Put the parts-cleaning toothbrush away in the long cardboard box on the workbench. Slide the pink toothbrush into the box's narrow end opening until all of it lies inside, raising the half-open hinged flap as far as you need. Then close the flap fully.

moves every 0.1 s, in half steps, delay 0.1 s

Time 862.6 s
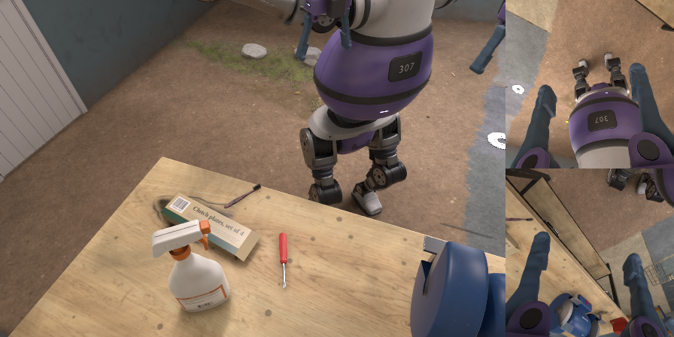C547 R536591421500600500595500531100e469557460 L628598405500600500405500469100e692559451

hold
R500500498
R497498494500504498500
R493496485499512494500
R486496475497520490500e490520503
R479494466497528488500e488524505
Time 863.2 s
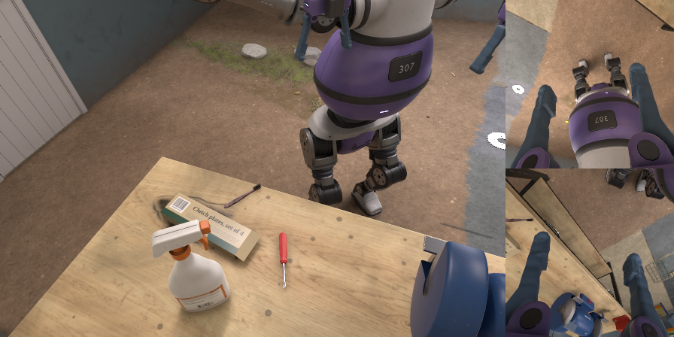C547 R535591419503600500597497525100e468560461 L628598405500600500405500469100e692559451

R472494456499534484500e486530503
R465498447498540482500e484538501
R457502439500548480500e486542499
R450508434502552480500e488546495
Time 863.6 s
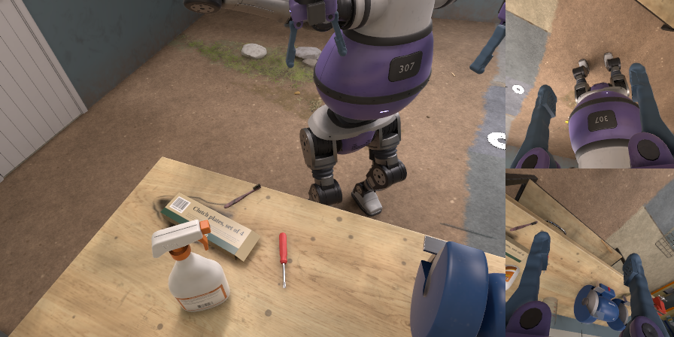C547 R528590408515599496599484497100e465568461 L628598405500600500405500469100e692559451

R446516428506556479500
R441526425510560479500
R439538423512562479500e494560480
R441550421516562481500e499566468
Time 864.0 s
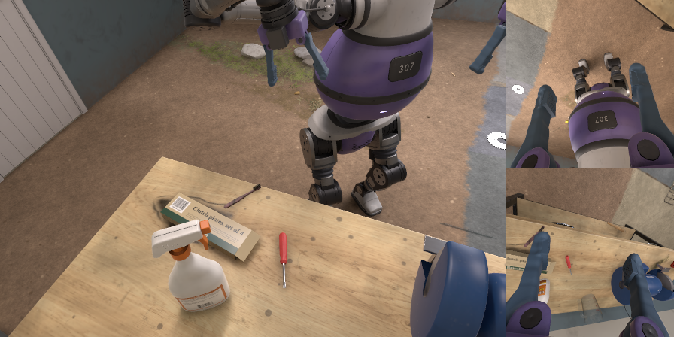C547 R515594392530595492584470454100e463580457 L628598405500600500405500469100e692559451

R447562418521562484500e505560459
R455572420523562488500e513552459
R461578423525560492500e516546454 Le500502500
R469582424528558498500e522540448
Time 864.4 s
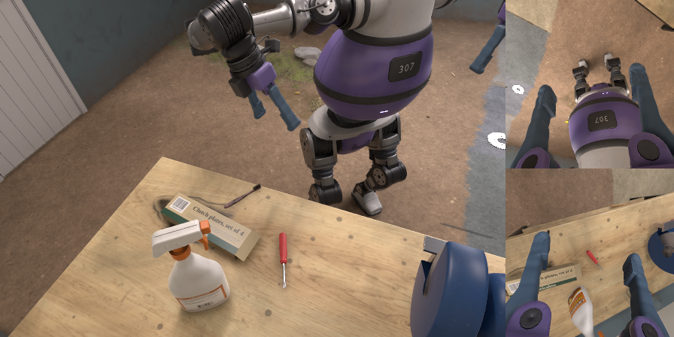C547 R504609374538592492549473417100e465593448 L628598405500600500405500469100e692559451

R478582426526556502500e527532443
R484580431527552508500e531522445
R487570439525550512500e535514443
R489560443521548516500e537508445
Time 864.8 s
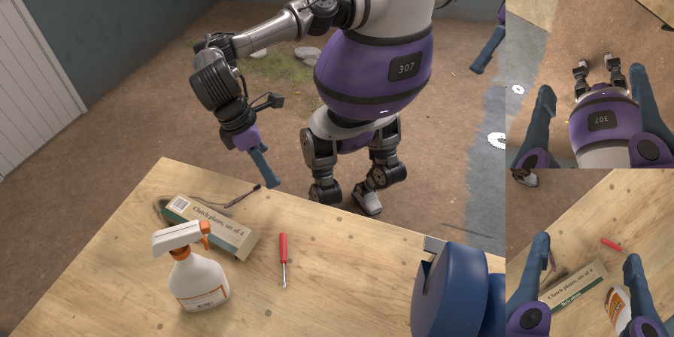C547 R500626359533594497511494401100e473598435 L628598405500600500405500469100e692559451

R488550449518544521500e538500447
R486536453516542523500e538488451
R484522457512538525500e537482459
R483512461506534526500e533484465
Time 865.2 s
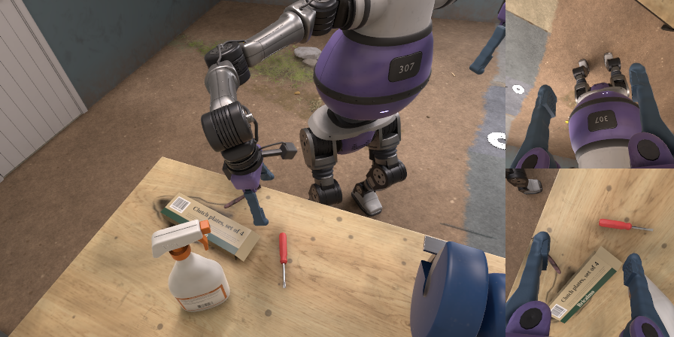C547 R497636348519598503477507403100e482596423 L628598405500600500405500469100e692559451

R481502467504532524500e530480469
R482496473502528522500e526478472
R482492477502524520500e522484480
R485490483499518516500e523484482
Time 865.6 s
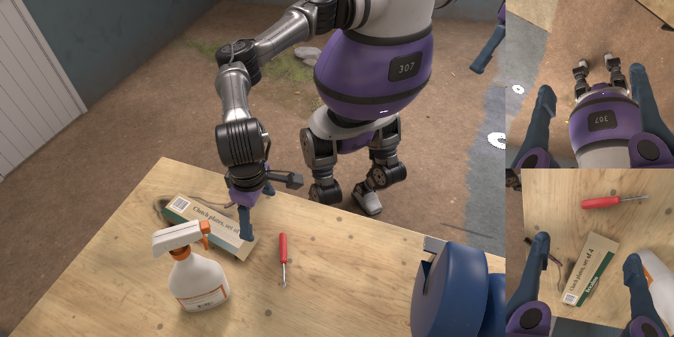C547 R493637341502600504454504411100e488592417 L628598405500600500405500469100e692559451

R487490487499514512500e513484491
R491492493499510508500e507492493
R496496496
hold
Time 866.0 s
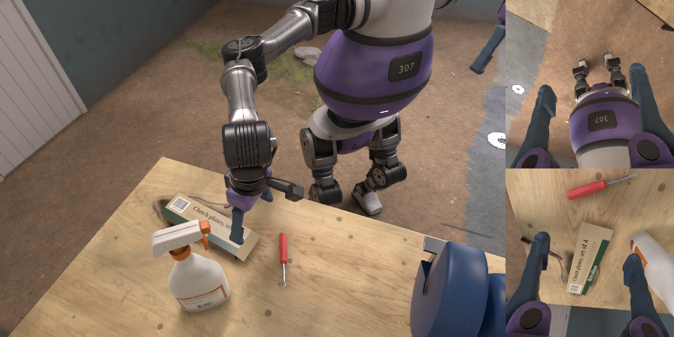C547 R490635338495600504446500416100e490590416 L628598405500600500405500469100e692559451

hold
hold
hold
R498512498500500502489
R498528496
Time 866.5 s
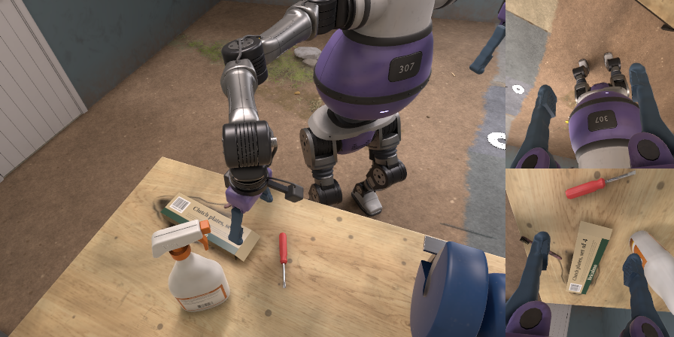C547 R490635338494600504446500416100e490590416 L628598405500600500405500469100e692559451

R495546492502500502500
R495558490502500502500
R495562490502500504500
R493558493
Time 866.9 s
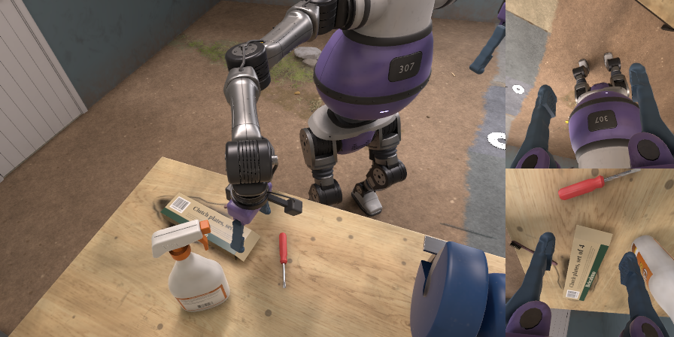C547 R489646337493600505446500416089e493595413 L628598405500600500405500469100e692559451

R496544494
R496528496500500502500
R500514498
hold
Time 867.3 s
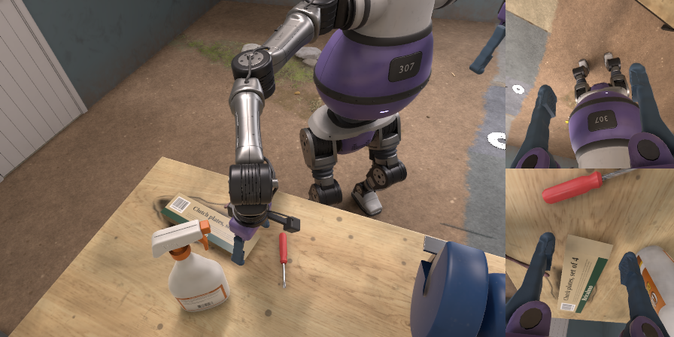C547 R488655335491599506446500416089e495597412 L628598405500600500405500469100e692559451

R500500500
hold
R500502500
R500514500498500498500
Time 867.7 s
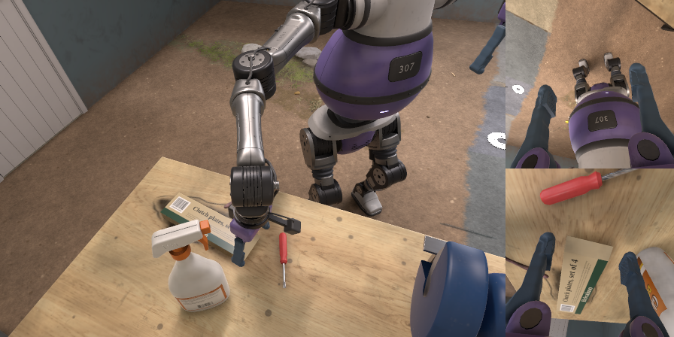C547 R488655335491599506446500416089e495598412 L628598405500600500405500469100e692559451

R498528500498500496500
R498534500498500496500
R500530498498500496500
R500518500
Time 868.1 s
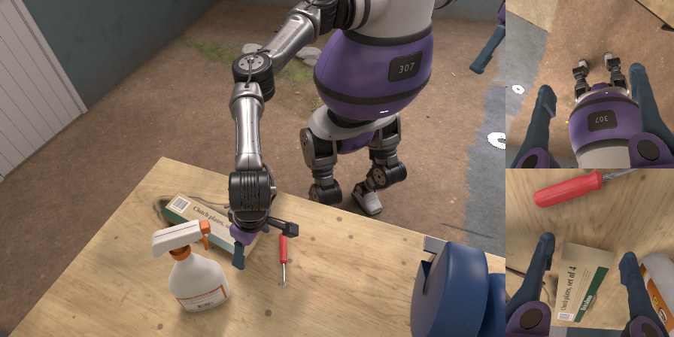C547 R488661335493600504446500416089e495600413 L628598405500600500405500469100e692559451

R500504500498500498500
hold
R498500500500500500482
hold
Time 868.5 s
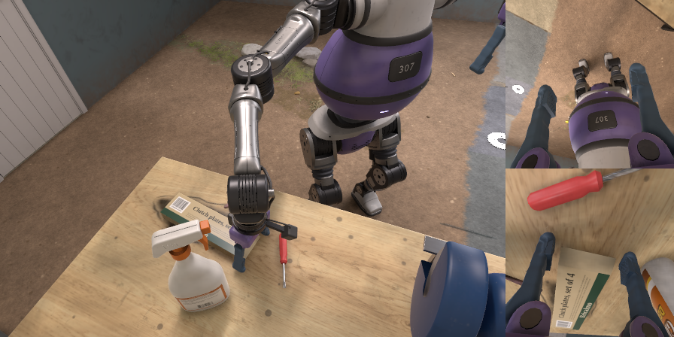C547 R488662335494600503446500416089e494601413 L628598405500600500405500469100e692559451

hold
hold
hold
R500500500500500500497
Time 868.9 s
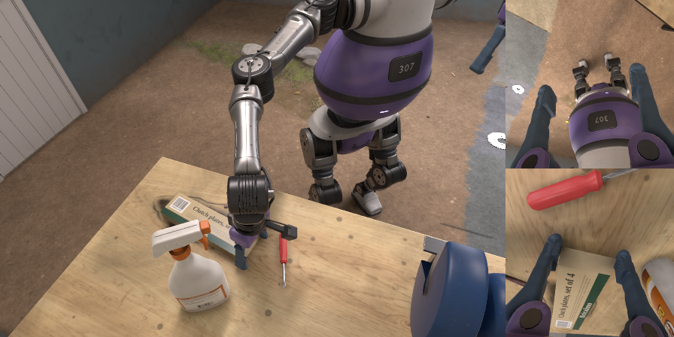C547 R488662335494600504446500416072e494601413 L628598405500600500405500469100e692559451

R502500500500500498500
R502498500493500489496
R502494500484500477509
R502492500481500469500
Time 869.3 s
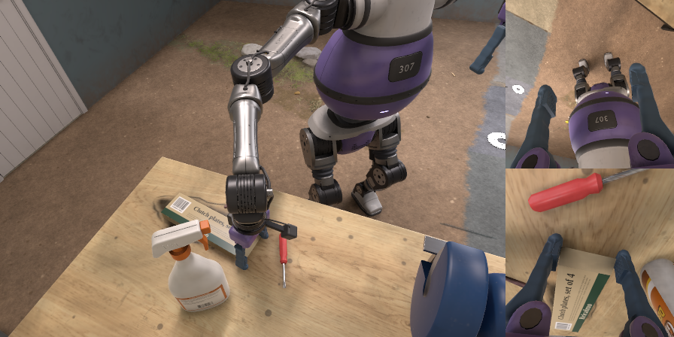C547 R488662335497600502446500416072e493601414 L628598405500600500405500469100e692559451

R502490498479500468500
R502490498479500470500
R502492498481500469500
R502492500481500467500
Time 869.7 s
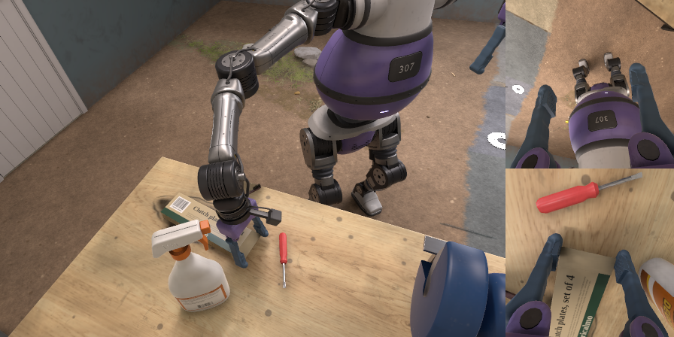C547 R489660335523596485446500416072e482602424 L628598405500600500405500469100e692559451

R500492500479500468500
R498492500480500472500
R500494500484500475515
R500496500491500485500
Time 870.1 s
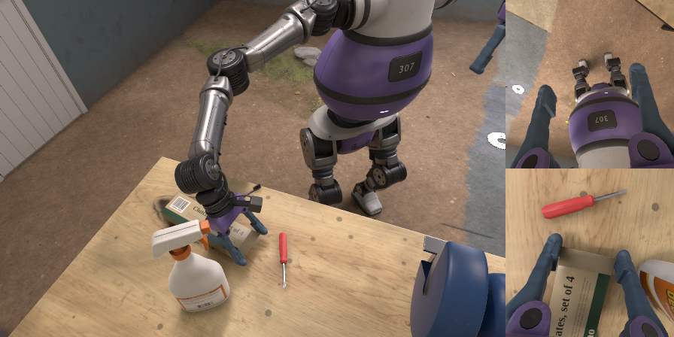C547 R489658335544585471446499416072e477604430 L628598405500600500405500469100e692559451

hold
hold
hold
hold
R509484493
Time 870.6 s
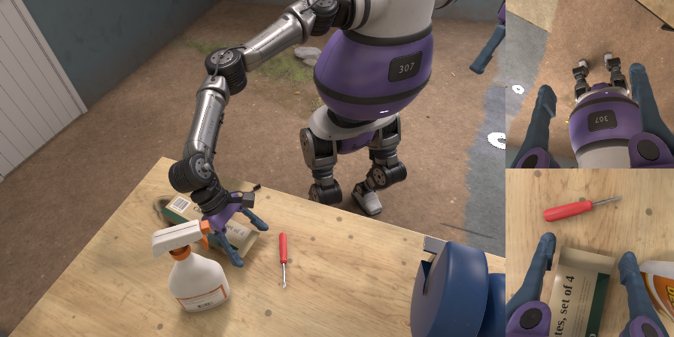C547 R488658335548582469446500416087e477604430 L628598405500600500405500469100e692559451

R520470494500498500460
R518470521502484504460
R510476551505470508460
R506490574505456512460
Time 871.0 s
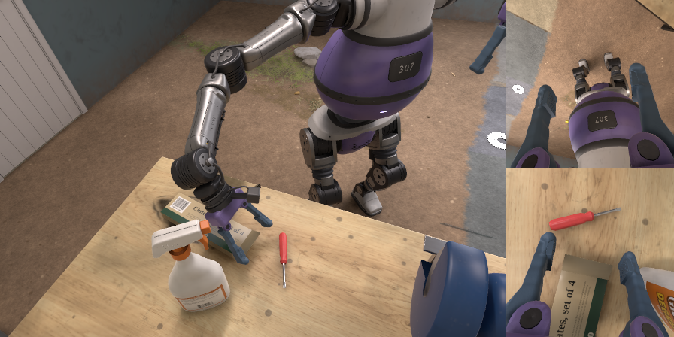C547 R492652338548583474453499412075e475601432 L628598405500600500405500469100e692559451

R503504586505444514461
R501512588505440516500
R501516588504440518500
R501520588502438518500
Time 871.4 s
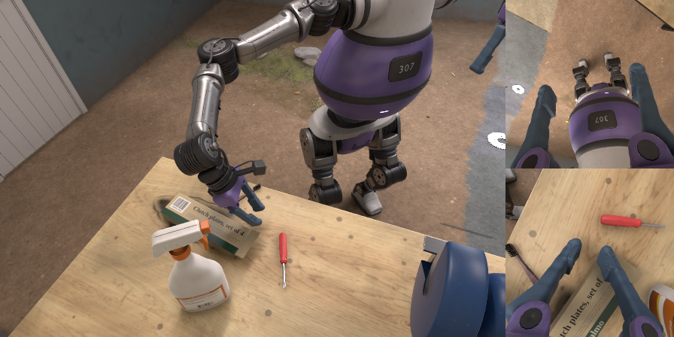C547 R493653354546589493487499401024e471599437 L628598405500600500405500469100e692559451

R499520586499438516500
R501520582497440516500
R501520578497444516500
R501514562497456510500
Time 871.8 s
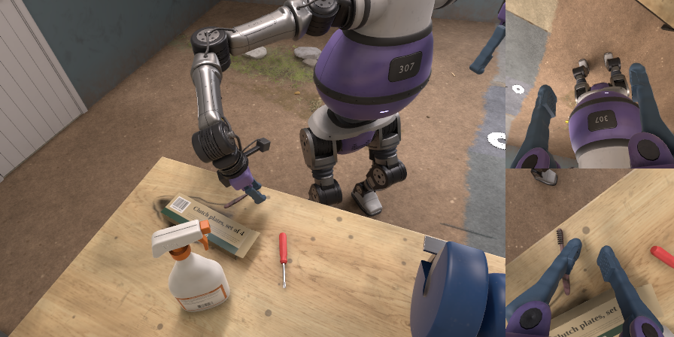C547 R493657375530595512538499408024e465594448 L628598405500600500405500469100e692559451

R500510542497472506500
R500506520498486504500
hold
hold
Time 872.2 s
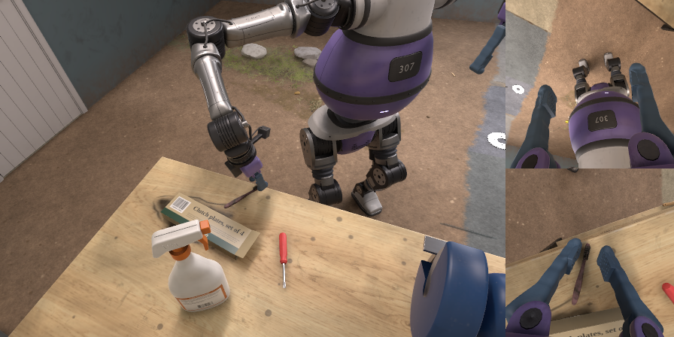C547 R493659383523596515555500416024e464592452 L628598405500600500405500469100e692559451

hold
R500510502
R500520502
R500524502500498500500
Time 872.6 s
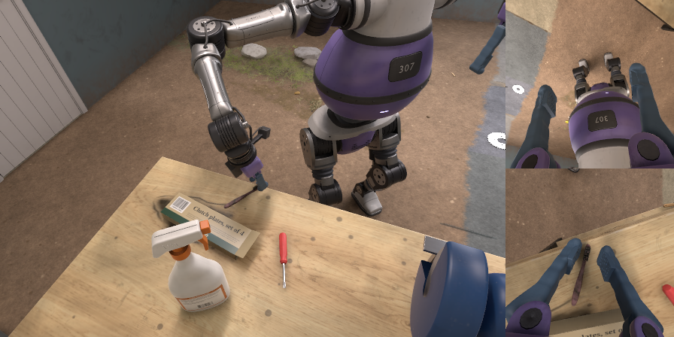C547 R493661383523596515555500416024e464592451 L628598405500600500405500469100e692559451

R500524500
R500514500
hold
R500504500500500500490
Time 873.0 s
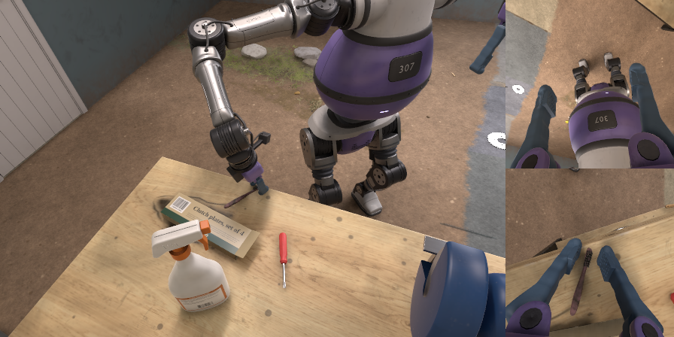C547 R493664383523596515556500417024e464593451 L628598405500600500405500469100e692559451

R500504500500500500490
R500504500500500500490
R500502500500500500492
hold
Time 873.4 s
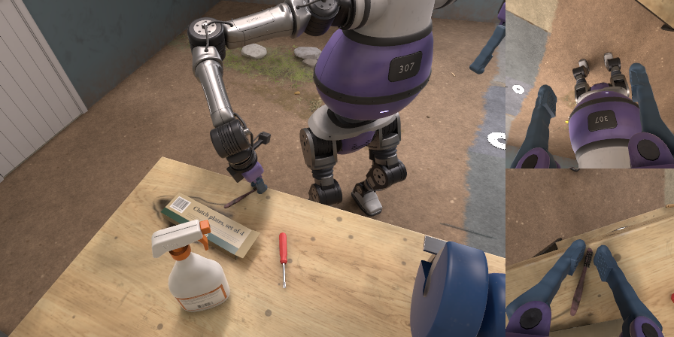C547 R493665383523596515556500417009e464593451 L628598405500600500405500469100e692559451

R500502500500500498497
hold
hold
R505488494
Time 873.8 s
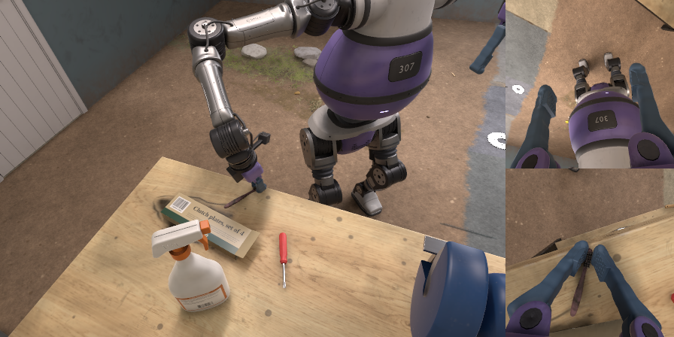C547 R493665383523596515556499417007e464593451 L628598405500600500405500469100e692559451

R511476483502502500500
R523472462502518498500
R537472443502534496500
R544476432503546494500
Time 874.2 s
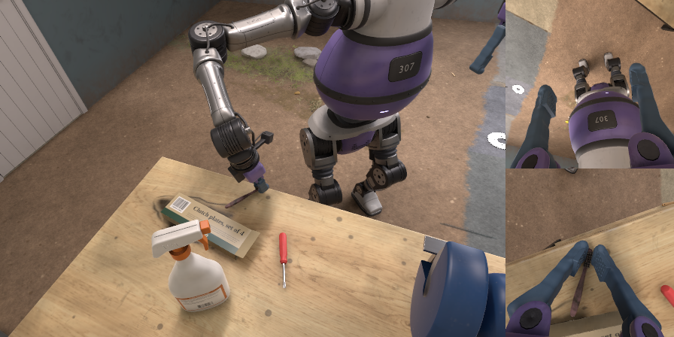C547 R497660377526596513547500412007e467596446 L628598405500600500405500469100e692559451

R548482424503554492500e524516454
R546486422501558492500
R545486418499560490500
R541490418499558490500
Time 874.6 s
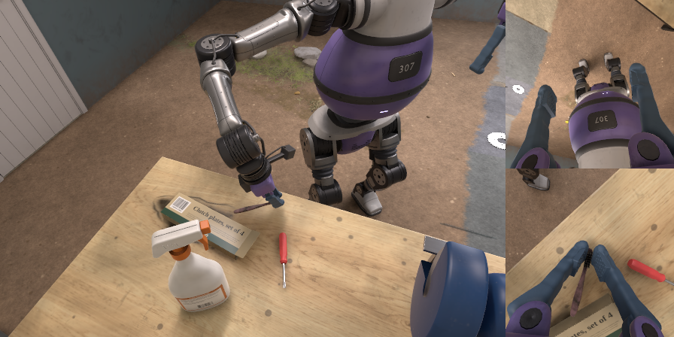C547 R507656360535594503507500400007e472600436 L628598405500600500405500469100e692559451

R539490416499558492500
R535492415497558492500
R531494413495558492500
R520494410493558493500
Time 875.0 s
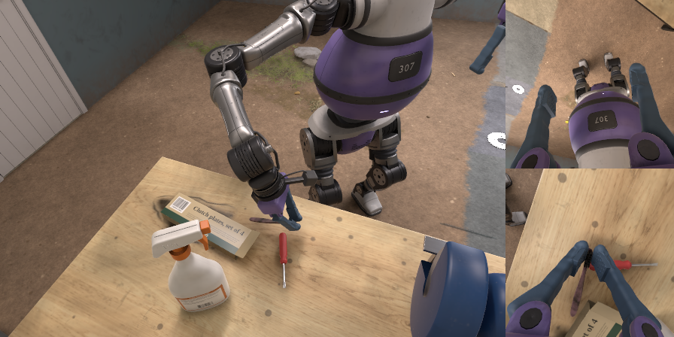C547 R515654343539591488469501405007e478602429 L628598405500600500405500469100e692559451

R507498411493556493500
R483508421496536494500
R465514437496514498500
R463518461
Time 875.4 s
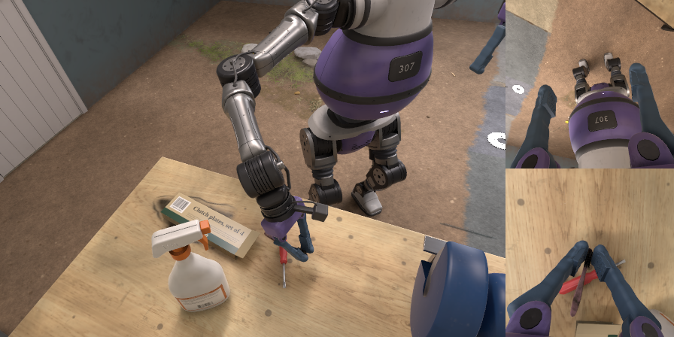C547 R516654325536589471436501423007e486604420 L628598405500600500405500469100e692559451

R468518483
R481510494
hold
hold
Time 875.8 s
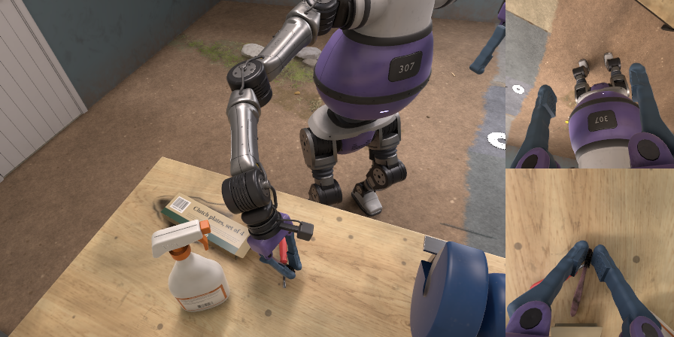C547 R510657319536588470435500424007e492605416 L628598405500600500405500469100e692559451

hold
R487502509500500502500
R476502520502502502500
R470504527502502504500
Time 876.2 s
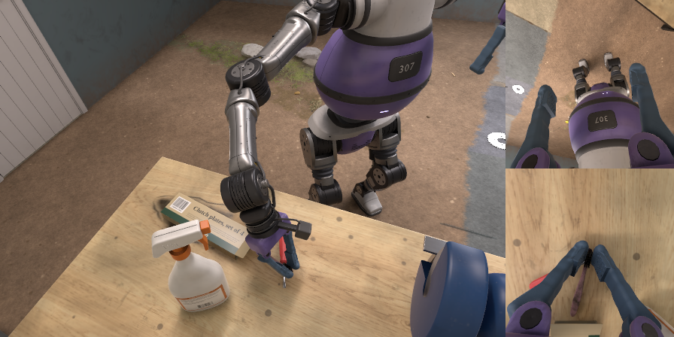C547 R507657321535589470434500425007e489605418 L628598405500600500405500469100e692559451

R468506527504500506500
R466510527509498507500
R468514529511498509500
R470520527513500515500
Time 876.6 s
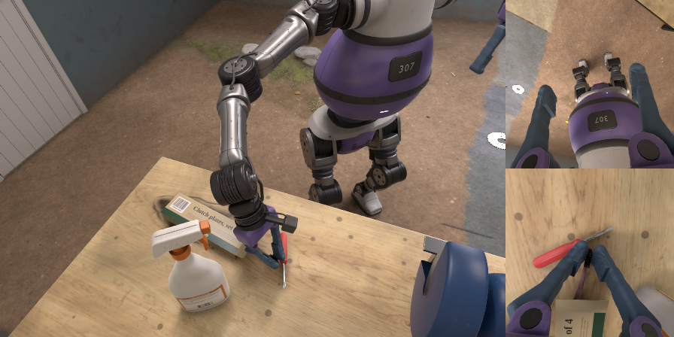C547 R501659326531592474435500424007e486605421 L628598405500600500405500469100e692559451

R470522525513500517500
R474520522511500513500
R477514518504500506519
R487508511502500502500
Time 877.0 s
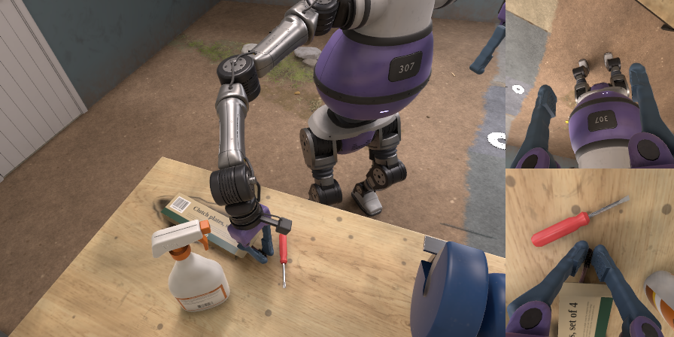C547 R494664332521596482435500424007e484605422 L628598405500600500405500469100e692559451

R496502504
hold
hold
hold
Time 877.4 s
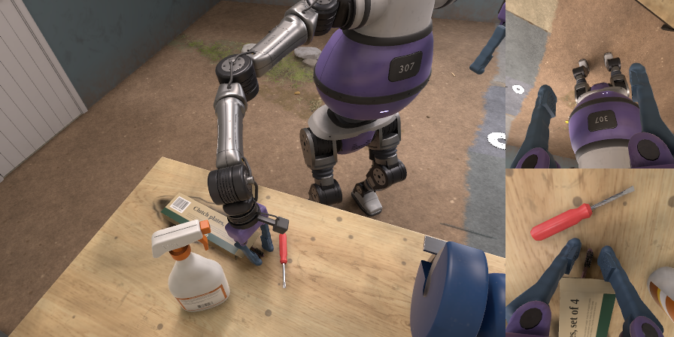C547 R494664333521596482435500424026e484605422 L628598405500600500405500469100e692559451

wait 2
R501496494489508509500
R503494490479516518500
R505492488474520522500
R504492482472520524500
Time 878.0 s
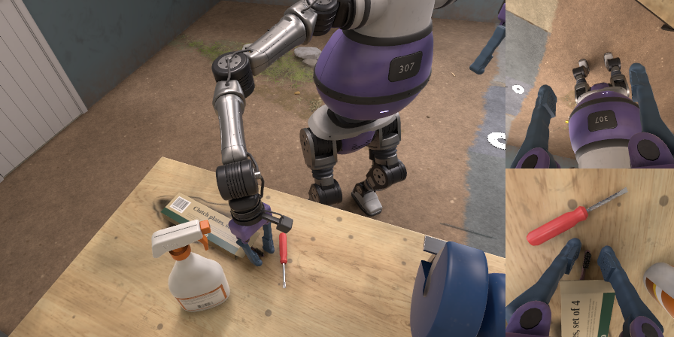C547 R494663331510595471429486430026e479603427 L628598405500600500405500469100e692559451

R502494480470516527500
R500494480470510529500
R495494486473506532500
R493494491475504534500
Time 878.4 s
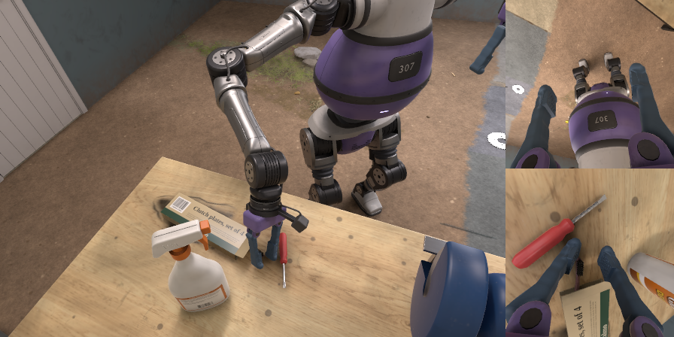C547 R495661327486586451429457444026e477603430 L628598405500600500405500469100e692559451

R492496501477500536500
R491496511479498538500
R489494515479498538500
R489494515481498538500e496500504
